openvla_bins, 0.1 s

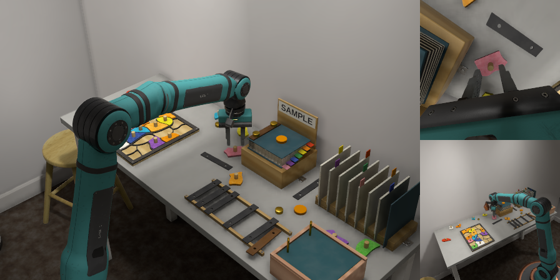R 88 4 1986, 4 81 58, -100 2 3, 36. Base. Camera 1212, -4 -81 -58

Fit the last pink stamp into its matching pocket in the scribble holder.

128 130 130 128 128 128 85 128 128 128
